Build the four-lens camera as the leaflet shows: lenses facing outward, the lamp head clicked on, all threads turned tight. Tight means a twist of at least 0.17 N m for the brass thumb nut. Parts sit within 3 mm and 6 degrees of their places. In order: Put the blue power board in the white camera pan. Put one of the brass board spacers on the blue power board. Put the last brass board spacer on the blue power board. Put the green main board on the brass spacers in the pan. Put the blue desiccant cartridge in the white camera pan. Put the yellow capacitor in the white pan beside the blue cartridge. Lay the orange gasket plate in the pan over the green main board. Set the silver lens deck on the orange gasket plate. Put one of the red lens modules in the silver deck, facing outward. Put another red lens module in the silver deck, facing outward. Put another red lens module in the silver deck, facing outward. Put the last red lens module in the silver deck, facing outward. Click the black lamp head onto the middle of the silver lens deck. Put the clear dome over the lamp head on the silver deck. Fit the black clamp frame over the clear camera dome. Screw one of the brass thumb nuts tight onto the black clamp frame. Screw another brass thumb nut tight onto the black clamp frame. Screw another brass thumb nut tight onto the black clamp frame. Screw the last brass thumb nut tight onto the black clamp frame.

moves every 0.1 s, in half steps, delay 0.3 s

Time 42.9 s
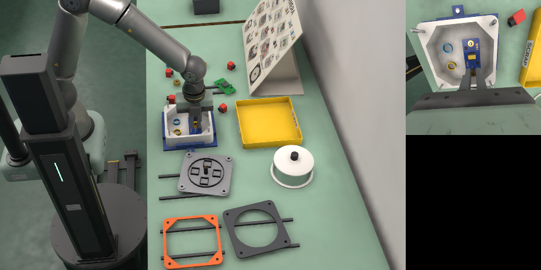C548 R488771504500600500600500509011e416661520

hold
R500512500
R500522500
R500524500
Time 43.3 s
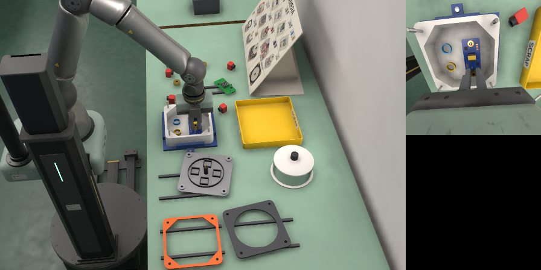C548 R488772504500600500600500509011e416661520

R500518500
hold
hold
hold
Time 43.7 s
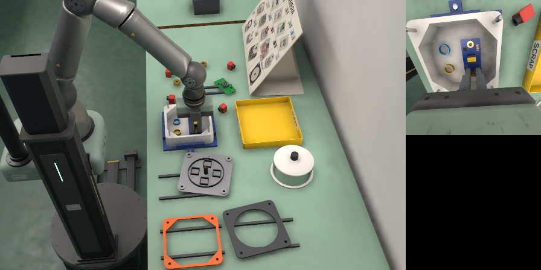C548 R488776504500600500600500509011e418662520

R500502500500500500510
R500502500500500500506
R500500500
hold
hold
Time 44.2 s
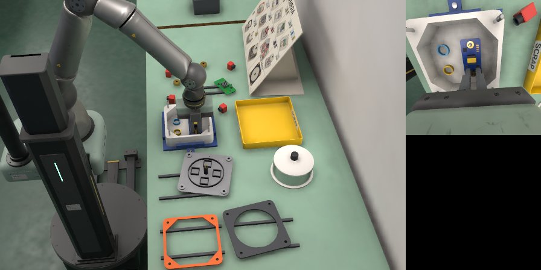C548 R488777504500600500600500509019e419662520

hold
R500478500
R501454502
R503436510500506500500
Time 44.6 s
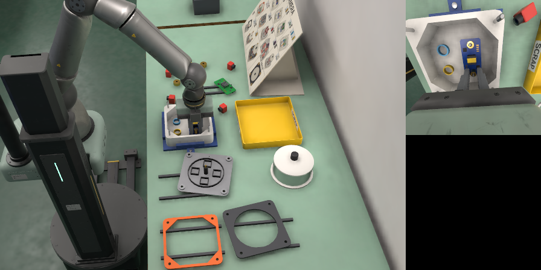C548 R488777504500600500600500509017e419662520

R510430523500514500500
R523440550500526500500
R535458576498536501523
R542476591500544503500
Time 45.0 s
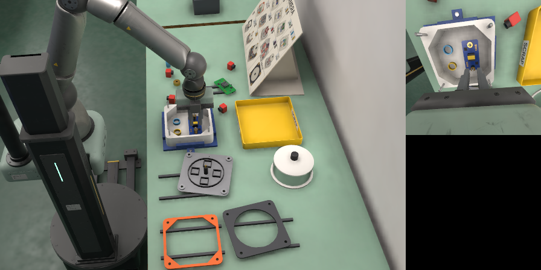C548 R489766506500600500600500506017e414660521

R543488593501550502500e529512525
R544496595500554500500e533516527
R542498596498554501500
R544500597498554501500
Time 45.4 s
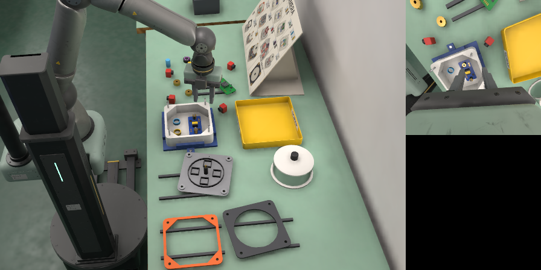C548 R496758523499600500597501477040e414660525

R544504595500552500500
R542512591500548500500
R538522584500542500500
R528536564500532500500
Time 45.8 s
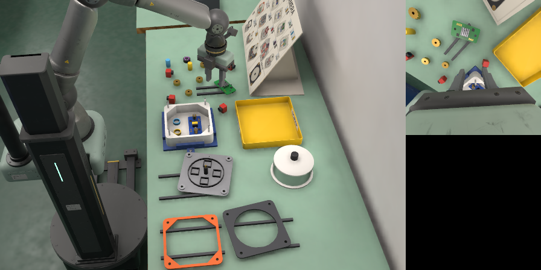C548 R506757544498600499580501440040e422664533

R520544543500522500500
R511540522500512500500
R503532508
R500518500
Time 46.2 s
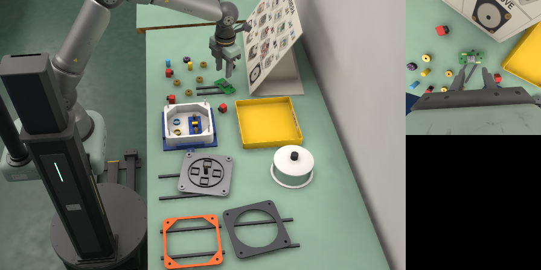C548 R513763561497600499560501420040e431671543

R499508498502500499500
hold
hold
hold
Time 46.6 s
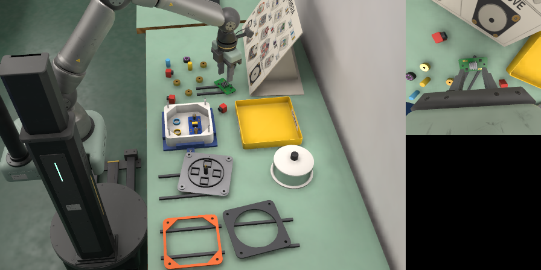C548 R513769563497600500557501418040e434674546

R498514501499500498500
R498530501500502497500
R498536501500502497500
R499534498
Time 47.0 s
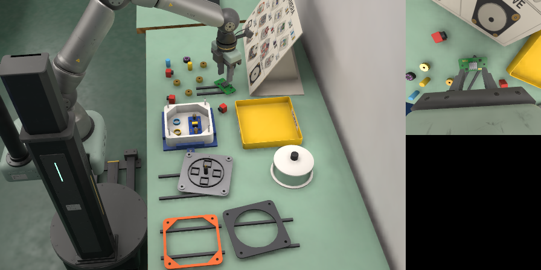C548 R513770562498600500557501418040e434674545

R500528500
R500520500
R500510500
hold
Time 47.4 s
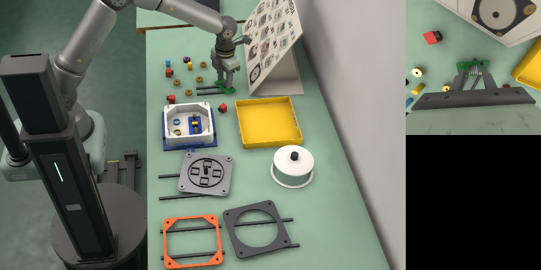C548 R513777563500600500556500417040e435676547

hold
R500500500499500498460
hold
hold
hold
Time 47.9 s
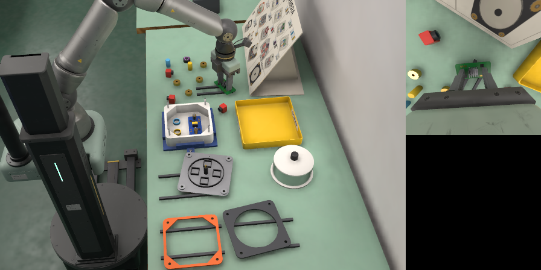C548 R513779563500600500556500417040e436676547

hold
hold
R499478498500502500500
R498456497500504500500
R492440486501506502500
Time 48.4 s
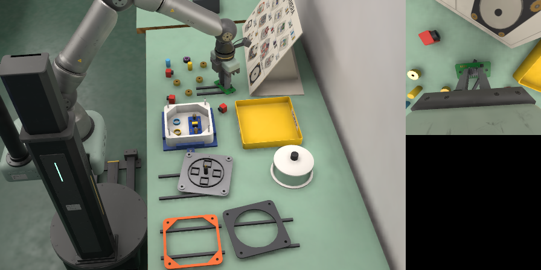C548 R513779563500600499556499417021e435676547

R485436471501510502500
R474436449500516500500
R465442434500520500500
R459454423498522501500
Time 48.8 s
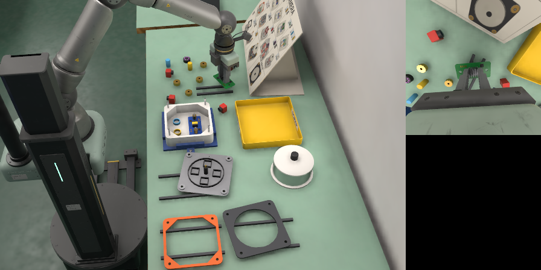C548 R511767559500600500552500415021e430671544

R454466417498524501500
R453476415498524501500
R455480414498524501500
R456488413501522502500
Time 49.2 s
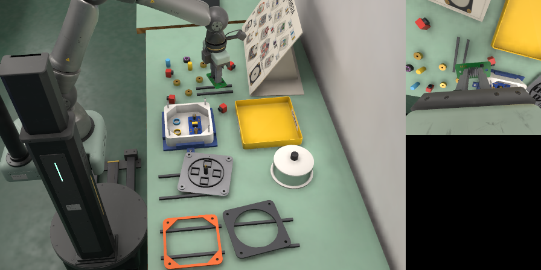C548 R504758545500600500539500408021e422665538

R455498414501522502500
R457516420498520501500
R463534431498516501500
R477546452498512501500
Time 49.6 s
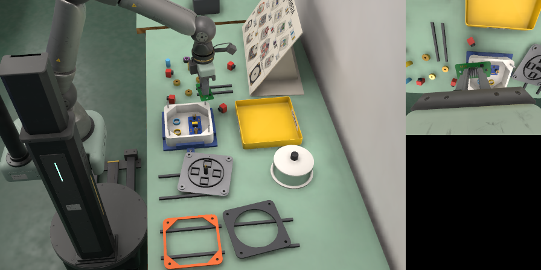C548 R494754526500600500522500402021e413660531

R489552478500508500500
R495546494500504500500
R499532498
R500518500
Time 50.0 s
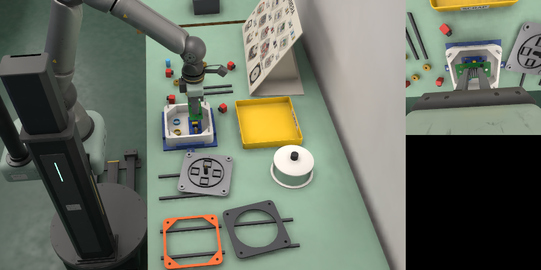C548 R488762513499600500511500401021e410659527

hold
R500500500
hold
hold
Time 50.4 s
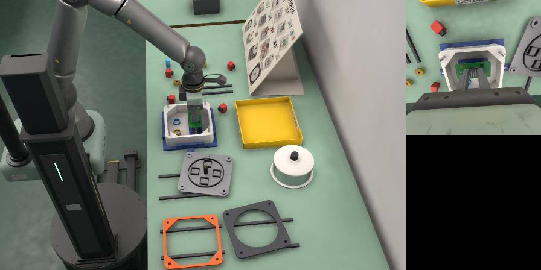C548 R487768512499600500510500400021e414660528

R500506500499500498500
R500510500
R500512500
R498512501
R498512501
R500512500
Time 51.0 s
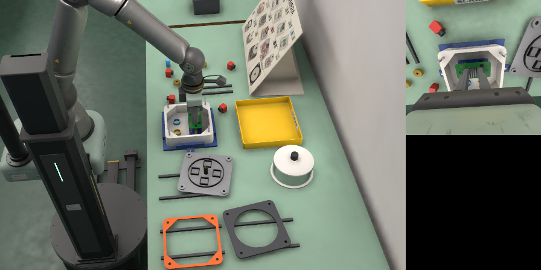C548 R487770512500600499510499400021e414660528

R502510499
R500506500
R500504500
R500502500
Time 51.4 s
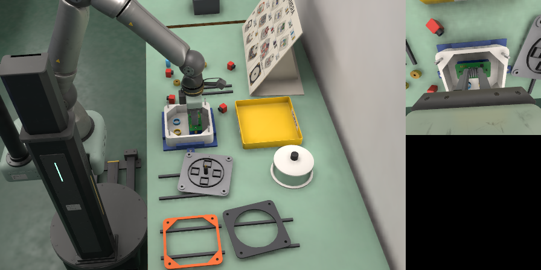C548 R487772512500600499510499400021e415661529

R500502500500500500500
hold
R500502500500500500510
R500502500500500500509
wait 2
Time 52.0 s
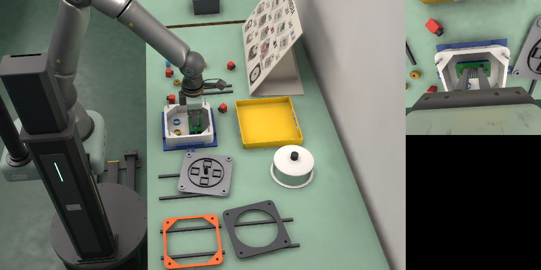C548 R487773512500600500510500400021e416661529

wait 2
R500478500
R500456503
R493444520
R487444542500500500506
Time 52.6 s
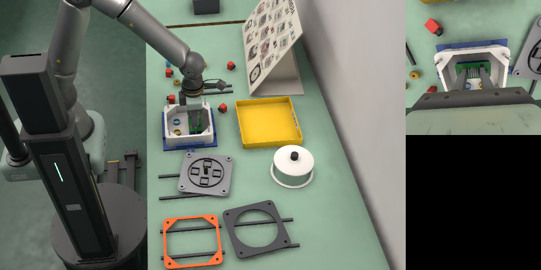C548 R487773512500600500510500400030e416661529

R479454566
R474470585
R471484595
R470490596
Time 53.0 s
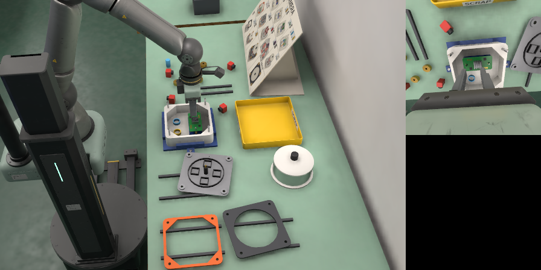C548 R486762517500600499510499400036e408658528

R470494596
R469498599
R469498599
R471496597
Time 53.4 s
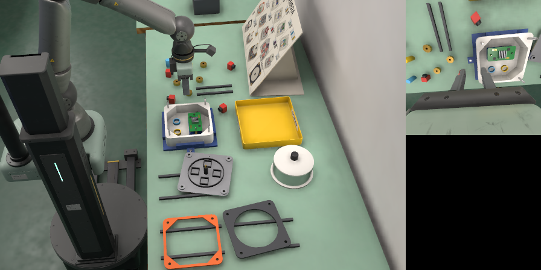C548 R479757537500600499510499400036e400656529

R471496597
R471498597
R470500596
R470504596
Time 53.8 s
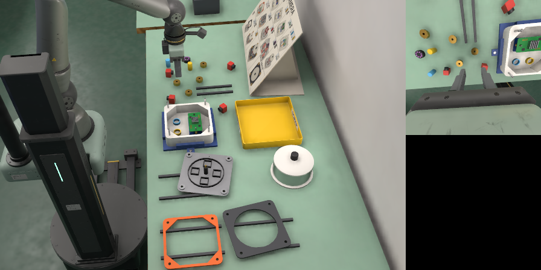C548 R472756558500600499510499400036e397656532

R472514592
R476522584e517510530
R481534564
R489542541
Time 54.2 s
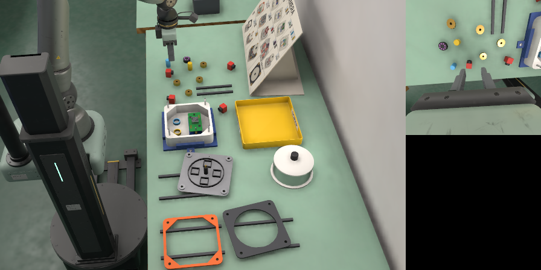C548 R465757580500600499510499400036e397657537

R493540520
R498530507
R500516500502500499500
R500508500
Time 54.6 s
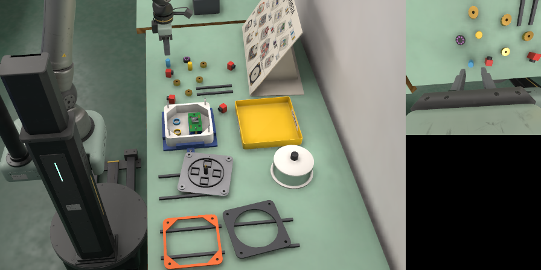C548 R461764594500600499510499400036e401659544

hold
hold
hold
R499514498
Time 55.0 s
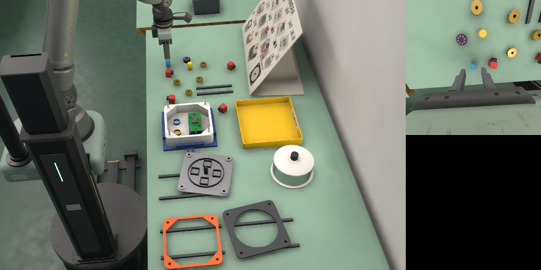C548 R460768595500600500510500400036e402660546

R500530500
R498538501
R498536501
R500528500
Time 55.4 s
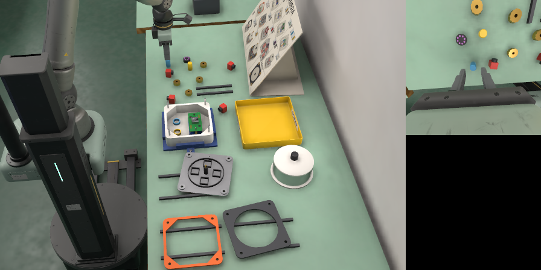C548 R460770595500600500510500400036e403660547

R500520500
R500510500
hold
hold
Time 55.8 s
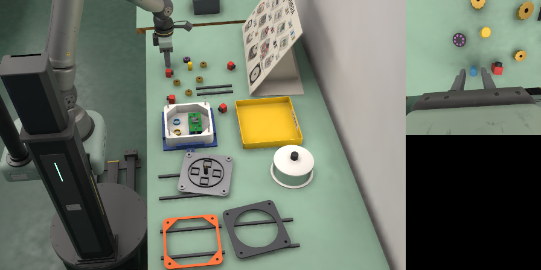C548 R460777595500600500510500400036e406662550

R500500500501502502464
hold
R500500500500500500500
hold
hold
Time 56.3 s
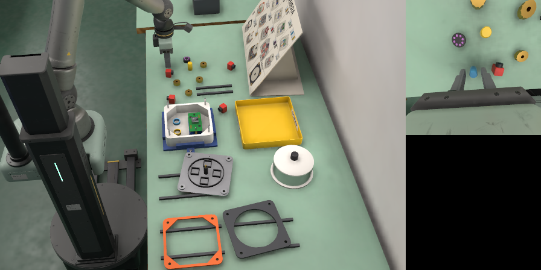C548 R460778595500600500509500400022e406662550

hold
R500478497
R501456494
R504442475
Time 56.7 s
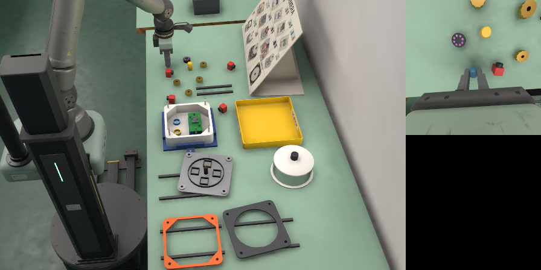C548 R460778595500600500509500400017e406662550

R507442452
R509446428
R510454414
R512462406
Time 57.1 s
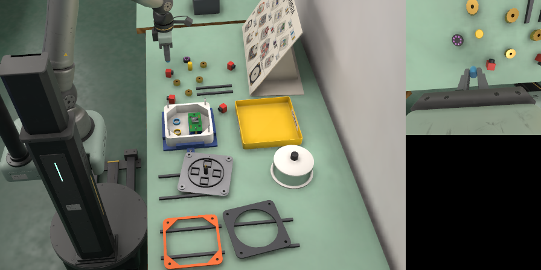C548 R461768591500600500509500400017e403660546

R513468405
R514470402
R514472402
R512474400
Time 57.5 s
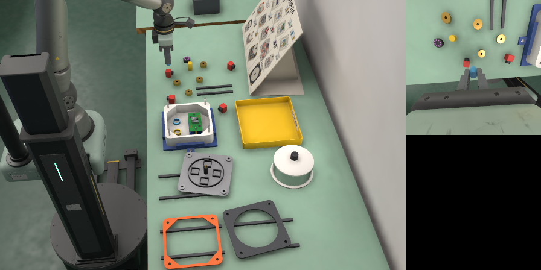C548 R464759572500600501509501400017e396656534

R512478400
R512482400
R514488399
R514500399
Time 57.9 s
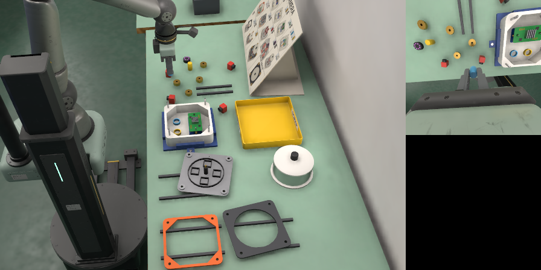C548 R467753550500600501509501400017e390654526

R513514405
R510540420
R509562438
R506568465
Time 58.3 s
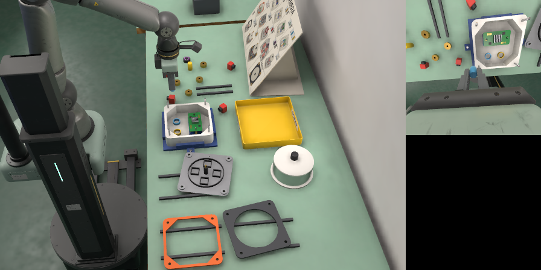C548 R470752526500600501509501400017e389654521

R503562488
R499548498
R500534500
R500518500
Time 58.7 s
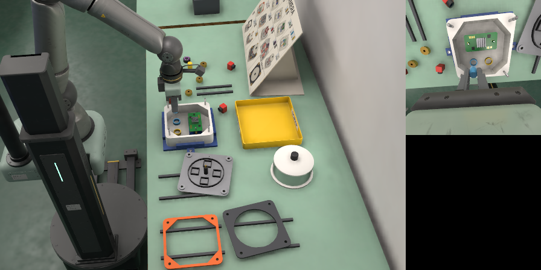C548 R472764517500600500509500400017e396655524

R500506500
hold
hold
R501504502
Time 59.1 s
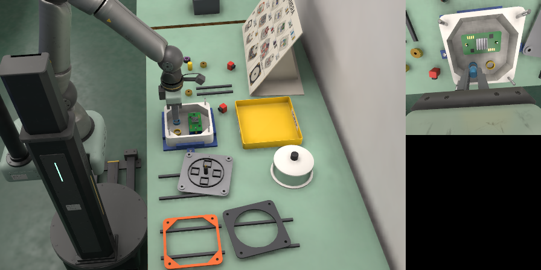C548 R472771517500600500509500400017e401656526

R501510502500500503500
R501512502
R500510500
R497510500
R500512500
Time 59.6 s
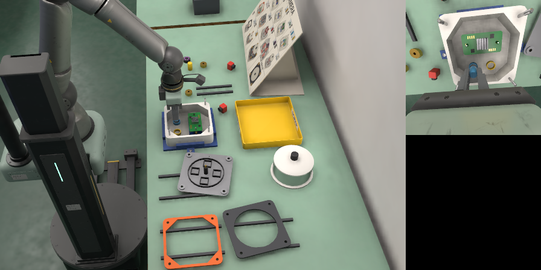C548 R472772517499600500509500400017e402656527

R500512500
R500510500
R498508501
hold
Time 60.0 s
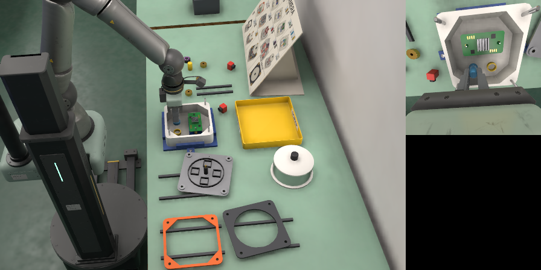C548 R472774517499600500509500400017e404657527

hold
R498510501
R498512501
R498514501
R500514500
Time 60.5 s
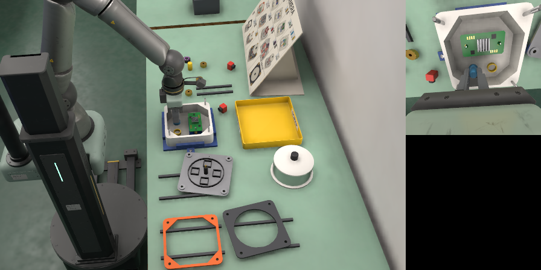C548 R472775517499600500509500400017e404657528

hold
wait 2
R497506500
R497502500500500500510
R497500500500500500508
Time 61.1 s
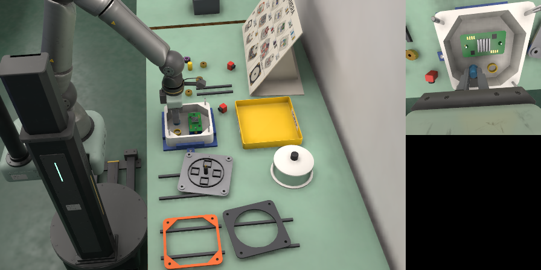C548 R472775517499600500509500400017e405657528

hold
hold
hold
hold
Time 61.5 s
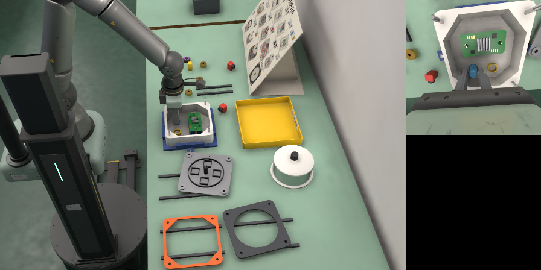C548 R471775517499600500509500400025e404657528

R502478499
R503452500
R500430503
R503422510
R507428540
R511446574500500500511
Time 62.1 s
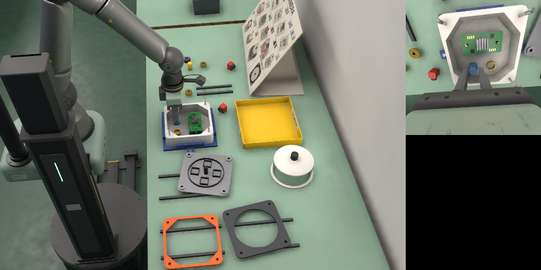C548 R472770517499600500509500400025e401656526

R514468595
R514488602
R515500606
R515504606
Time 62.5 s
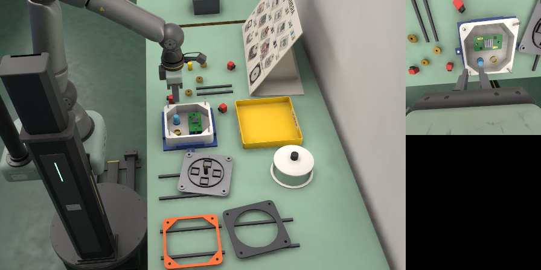C548 R473755526499600500509500400033e393655524

R515506606
R515506606
R516506604e533512537
R516510604e535514539
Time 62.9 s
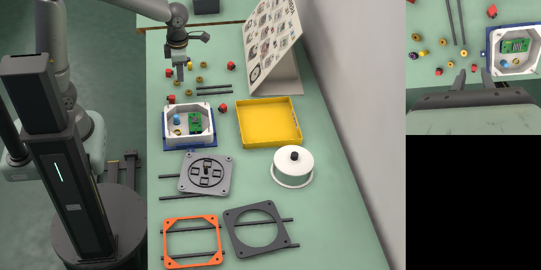C548 R476753549499600500509500400036e397656530

R515518599
R513528593
R511538572
R506546548
